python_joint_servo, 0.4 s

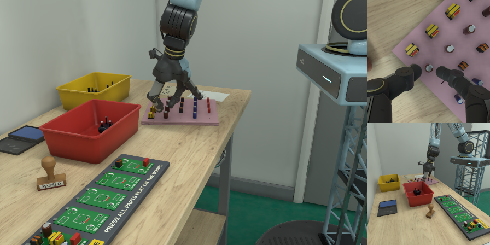R joints 22 35 26 130 -79 29 -150, 591 -69 63, 17 -26 -95, -73 -68 5, 23, tips 0 -24 176, 30 124 157, 0 22 178, -30 122 159. Torso joints 562. Camera 507 962 431, 2 -92 -39, -100 -2 0
arm.servo_j([0.382, 0.610, 0.445, 2.274, -1.387, 0.512, -2.626])
arm.gripper.move(0.023)
arm.move_thumb(0.000, -0.024, 0.176)
arm.move_index(0.030, 0.124, 0.157)
arm.move_middle(0.000, 0.022, 0.178)
arm.move_ring(-0.030, 0.122, 0.159)
torso.move(0.562)

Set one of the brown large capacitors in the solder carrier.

arm.servo_j([0.380, 0.615, 0.442, 2.270, -1.393, 0.512, -2.622])
arm.move_index(0.030, 0.124, 0.158)
arm.move_ring(-0.030, 0.125, 0.157)
